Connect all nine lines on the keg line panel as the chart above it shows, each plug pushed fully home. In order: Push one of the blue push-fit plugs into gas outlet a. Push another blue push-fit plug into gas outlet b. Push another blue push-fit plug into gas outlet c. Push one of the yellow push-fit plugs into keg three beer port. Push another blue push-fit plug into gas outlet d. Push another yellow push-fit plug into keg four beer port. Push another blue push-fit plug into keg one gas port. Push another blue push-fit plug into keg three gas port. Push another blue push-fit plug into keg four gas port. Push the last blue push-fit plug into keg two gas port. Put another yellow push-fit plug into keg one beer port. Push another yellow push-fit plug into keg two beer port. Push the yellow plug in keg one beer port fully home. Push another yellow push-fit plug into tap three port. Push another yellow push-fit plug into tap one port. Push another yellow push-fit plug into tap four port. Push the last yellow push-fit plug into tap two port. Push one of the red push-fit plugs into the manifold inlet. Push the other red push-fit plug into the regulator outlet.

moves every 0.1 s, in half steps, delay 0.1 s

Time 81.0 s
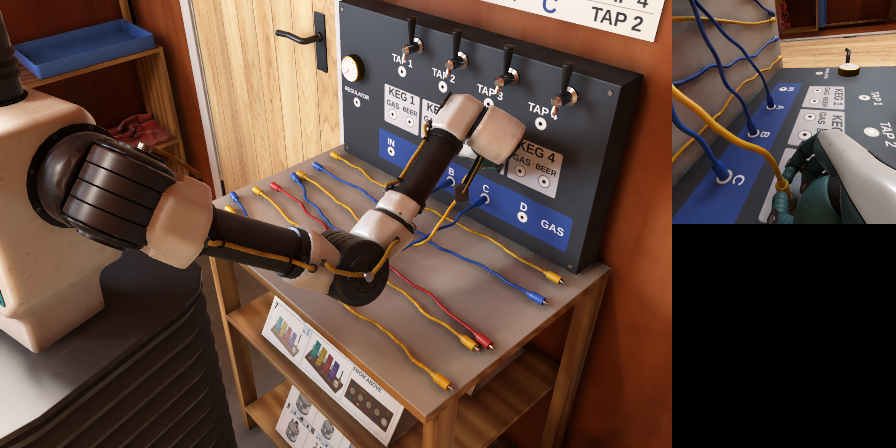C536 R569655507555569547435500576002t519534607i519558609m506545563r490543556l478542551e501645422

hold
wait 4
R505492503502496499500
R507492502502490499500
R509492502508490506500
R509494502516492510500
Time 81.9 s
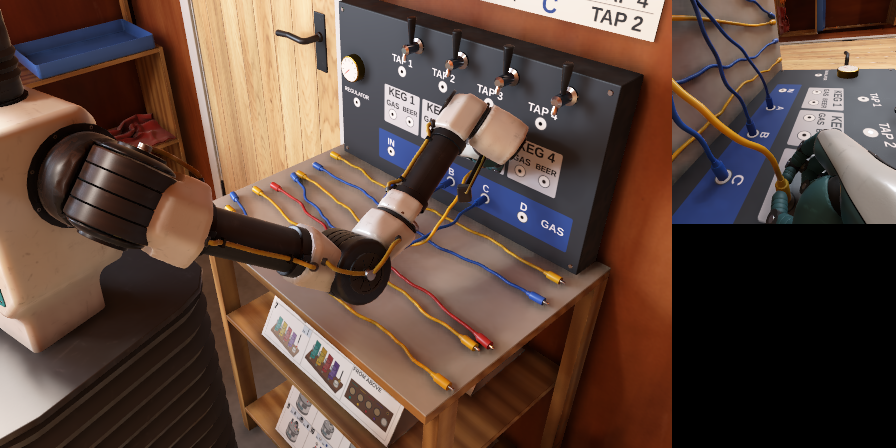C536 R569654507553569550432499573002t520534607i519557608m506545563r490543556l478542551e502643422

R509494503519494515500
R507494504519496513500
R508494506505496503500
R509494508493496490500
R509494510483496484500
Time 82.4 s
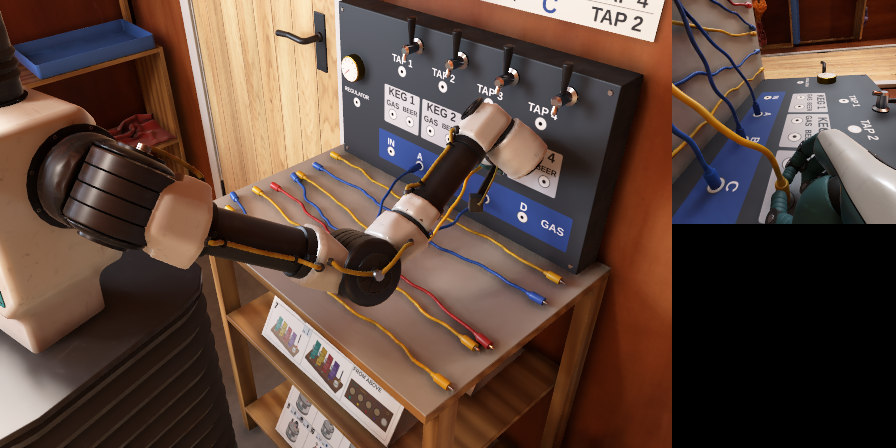C536 R570654507545567559429486569002t521534607i519557608m506545563r490543556l478542551e505641419

R510494512483496484500
R512496513488496489500
R512496513
R510496512499498498500
hold
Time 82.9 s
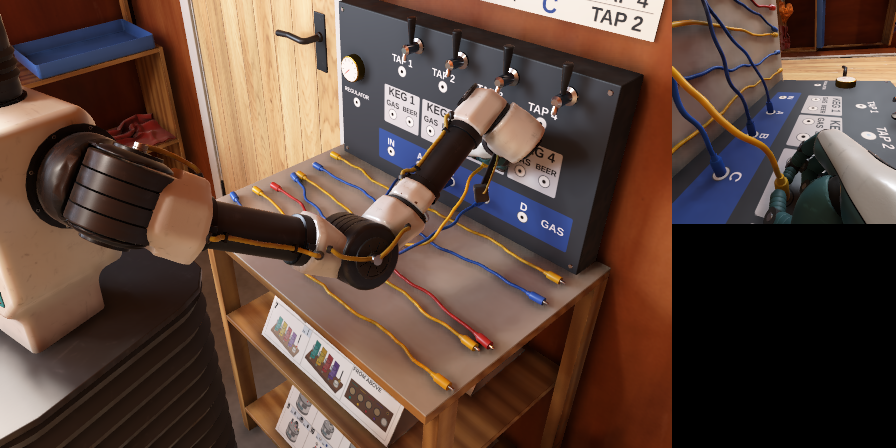C536 R571654508549569554426500568002t522534606i518558608m506545563r490543556l478542551e504638425

hold
R501496502499508498500
R495496497499514498500
R493498496
R493498496
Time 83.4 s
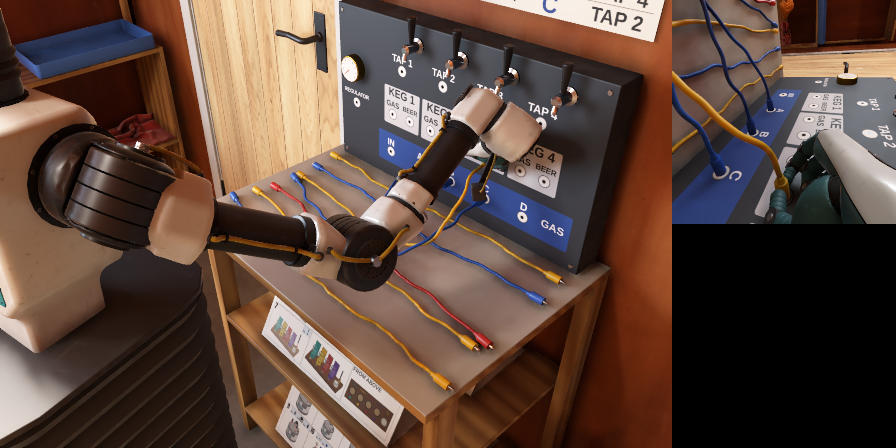C536 R571654508552569551430500571002t522534607i518557609m506545563r490543556l478542551e503641424

R493496496500502500500
R493496496
hold
hold
hold
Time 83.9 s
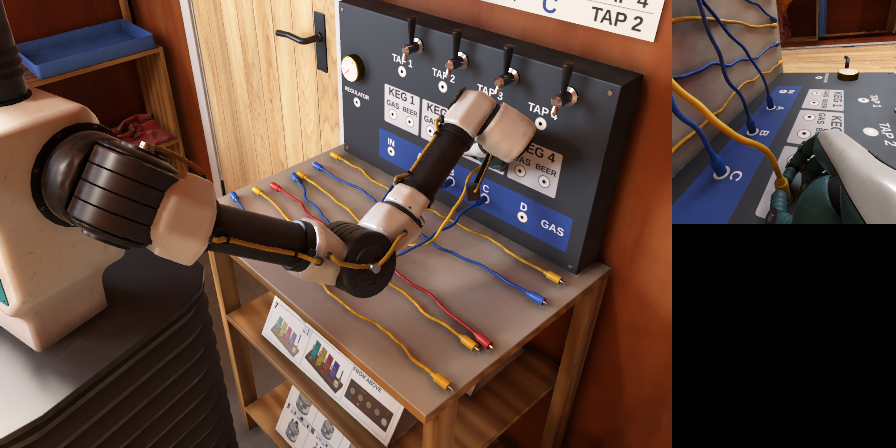C536 R571654508553569550431500572002t521534607i518557609m506545563r490543556l478542551e503642423

R496496499t500515491i503485491
R498496501t501500500i500499500
R498494501t500498500i500502500
R498490499t500496500i499504500
R489476491t498491499i498511499m500499503r500499502l500499501
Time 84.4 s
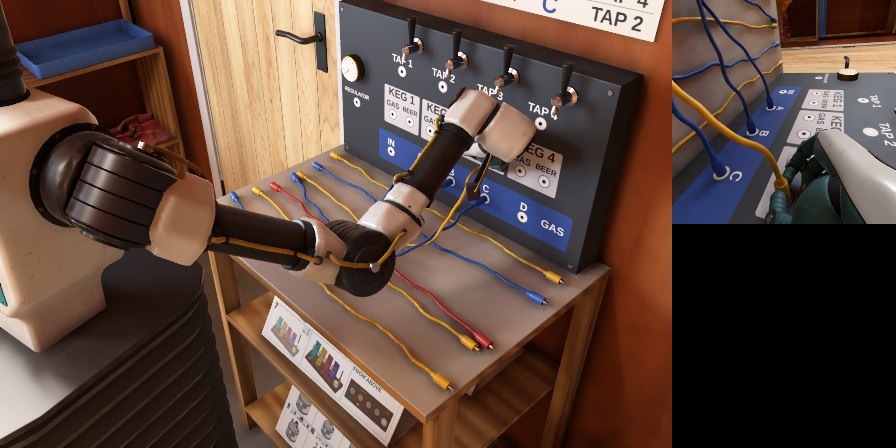C536 R571654508553569550431500572005t522532608i518559609m506545563r490543556l478542551e503641424

R478460482t497491499i499510498m500500506r500499504l501497503
R471452465500510500500t497496500i500506499m500500506l500499504
R469458453499520502500t498501500m500500506r500499506l500499503
R479482446497532505500i500499500m500499505l501499505
R492504444498542507500m500499504r500499505
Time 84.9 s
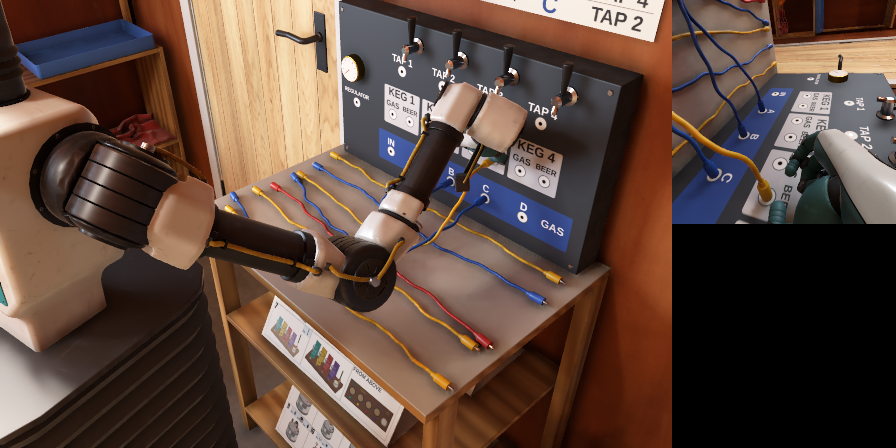C536 R566646500556569545437500578016t518525607i518568608m506544571r490541562l478540555e502647415

R502520443496548507500t499501500m500500503r500500502l501500504
R502522445495548506500r500500502l500500502
R503524447497548505500
R503524447498548507500
R505526448498548507500
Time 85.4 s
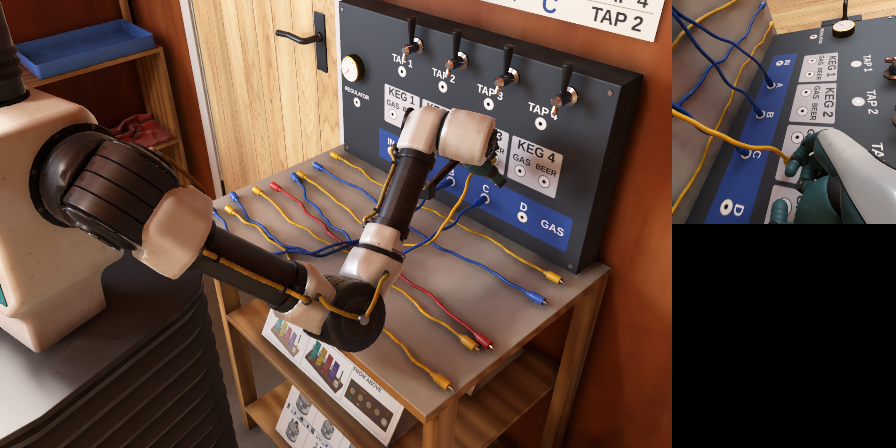C536 R567651487565573521468500595014t517526607i517568608m506544574r490541566l479539559e498654407

R508528450498548507500
R511532453500548506500
R515532454500548506500
R518534455500548506500
R518536457500548508500
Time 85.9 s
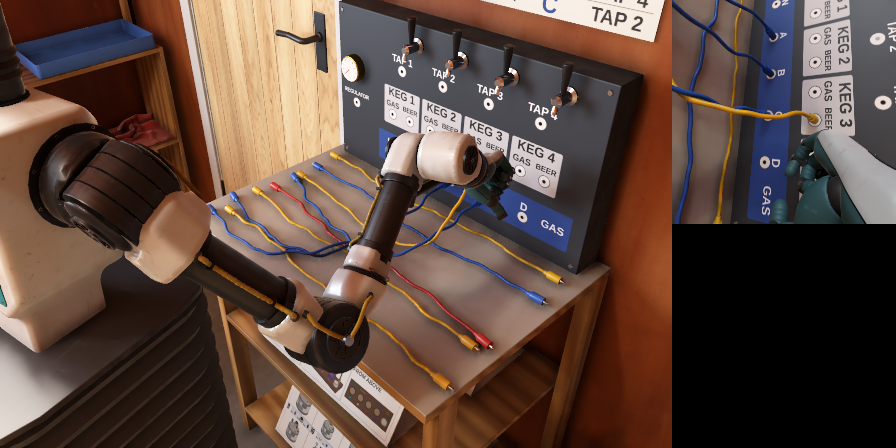C536 R571660473562578492513500599014t517527607i517568608m506544574r490541566l478539560e491660404

R521538460502548508500
R524540461502548506500
R526542463502548506500
R527540465504548505500
R528538467504548505500
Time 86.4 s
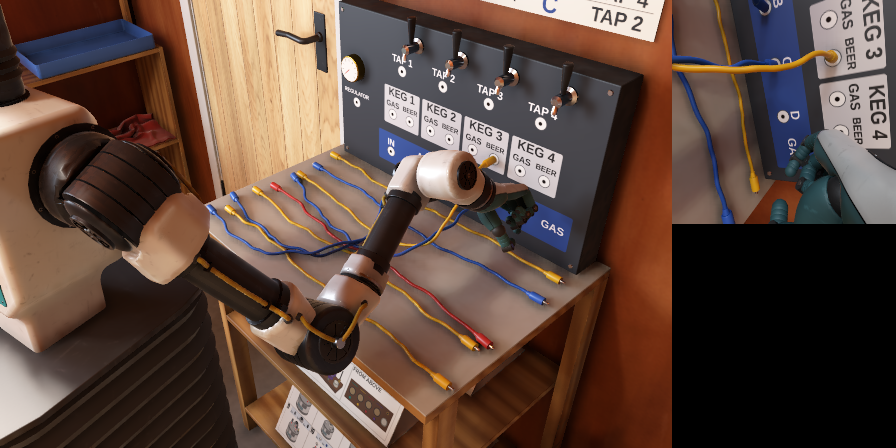C536 R576670463550582472548500588014t517527607i517568608m506544574r490541566l478539560e489661406

R524538468503544503500
R519532473503536503500
R515522479502526501500
R507508488502514499500
R500500494500506500500
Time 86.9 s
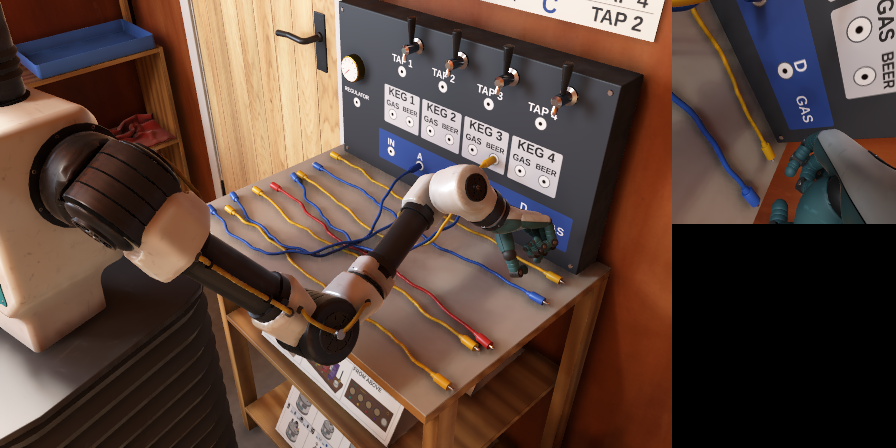C536 R582679455535585460575500566014t517527607i517568608m506544574r490541566l478539560e489660409

hold
hold
hold
R499508498491498492500
R501520496483496486500
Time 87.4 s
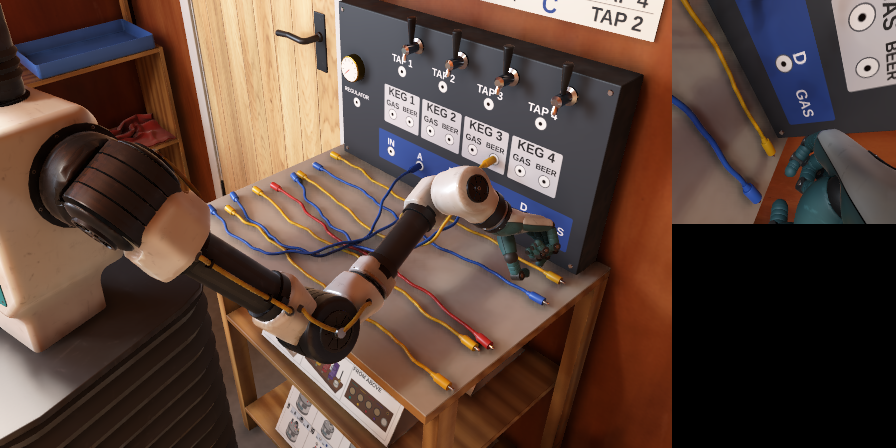C536 R582680455534585459576500565014t517527607i517568608m506544574r490541566l478539560e489660409

R502532491477494480500
R505532490474494475500
R505538488474494475500
R503540491477494478500
R500536494485496486500
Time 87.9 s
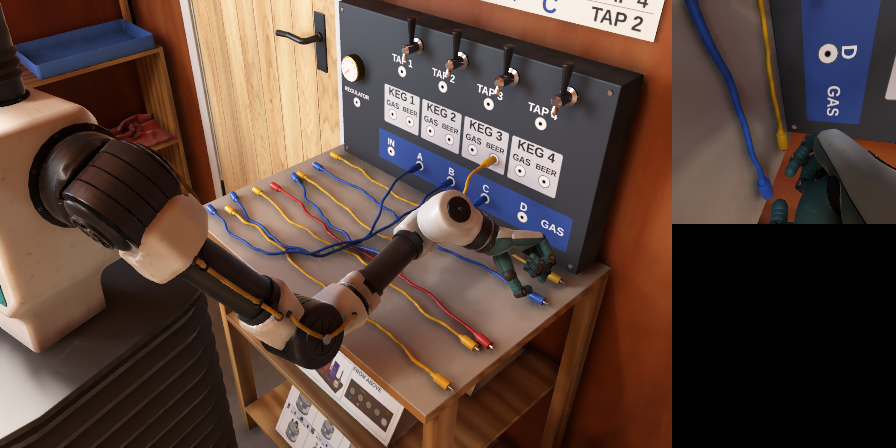C536 R584689452552566445573500569014t517527607i517568608m506544574r490541566l478539560e483664411

R498532499
R498518501
hold
R498498499500500500500t501500500
hold
hold
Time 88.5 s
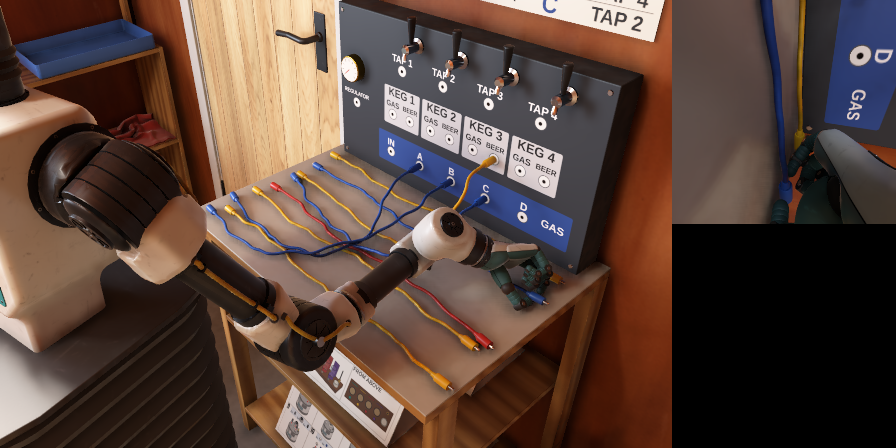C536 R584693452554563444572500569014t516526606i517568608m506544574r490541566l478539560e481665411

R499496498t501505500i500495500
R499494498
Ri501495500
Ri501495500
Ri501495500
Rt500501500i500495500
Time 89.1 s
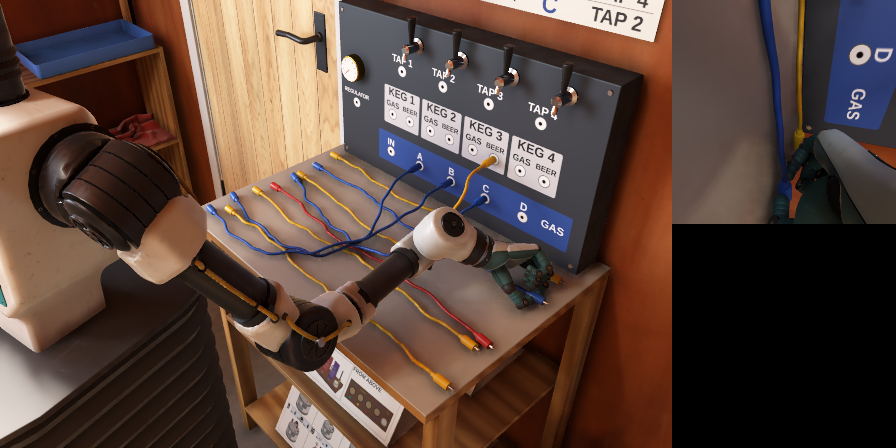C536 R585693452554563444572500569006t517531606i518562608m506544574r490541566l478539560e481665411

Rt500503500i500495500
R498496499t500499499i500499499
Rt501502498i501497498m500500499r500500499l500500499
Rt501506497i501494496m500500497r500500497l501500497
Rt501508497i501493496
